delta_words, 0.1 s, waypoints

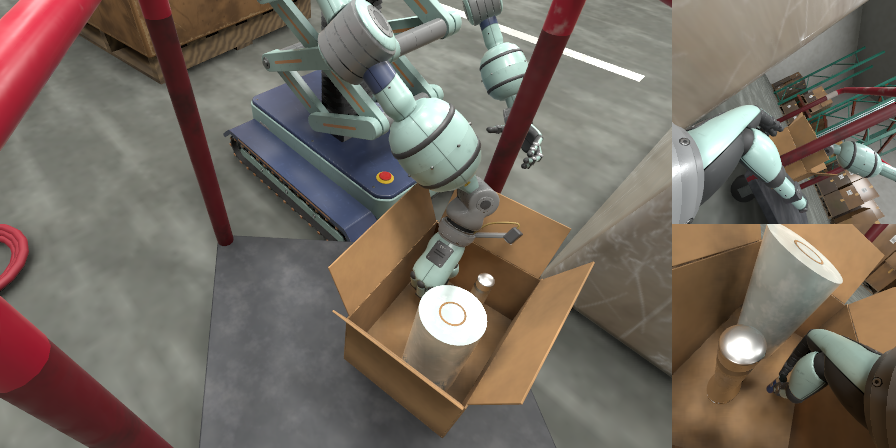R 199 688 422, 8 99 6, -72 10 -69, 2, tips 16 34 124, 16 59 125, 6 44 66, -10 42 59. L 427 597 794, -80 -17 -57, -57 -3 82, 96, tips 15 12 123, 21 -106 124, 4 -106 125, -13 -107 122. Camera 935, 1 75 66, 100 -1 0

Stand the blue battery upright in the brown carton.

R down 3 tipaway 0 close 2t501507498i501493498m500500498r500501498 L right 0 tipaway 0
